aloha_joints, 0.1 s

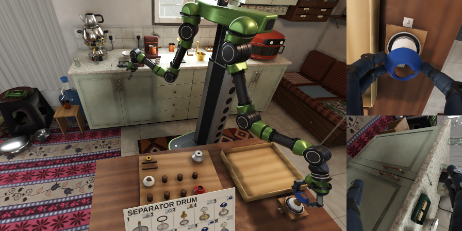R joints 49 11 106 0 -105 0, 445 -648 152, 50 -60 -62, 40 -47 79, 126, tips 0 -75 146, 12 74 147, -12 74 147. L joints 90 29 79 10 -69 166, 100 842 119, 1 0 -100, 24 97 0, 52, tips 0 34 145, 12 -35 147, -12 -35 147. Torso joints 597. Base. Camera 862 849 902, -43 -64 -64, -86 51 6
[1.570, 0.505, 1.380, 0.169, -1.201, 2.900, 0.41, 0.000, 0.034, 0.145, 0.012, -0.035, 0.147, -0.012, -0.035, 0.147, 0.862, 0.189, 1.858, -0.007, -1.839, 0.004, 1.00, 0.000, -0.075, 0.146, 0.012, 0.074, 0.147, -0.012, 0.074, 0.147, 0.597, 0.000, 0.000, 0.000]

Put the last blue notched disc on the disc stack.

[1.570, 0.496, 1.340, 0.173, -1.153, 2.891, 0.29, 0.000, 0.025, 0.143, 0.012, -0.027, 0.146, -0.012, -0.028, 0.146, 0.862, 0.189, 1.858, -0.008, -1.840, 0.004, 1.00, 0.000, -0.075, 0.146, 0.012, 0.074, 0.147, -0.012, 0.074, 0.147, 0.597, 0.000, 0.000, 0.000]
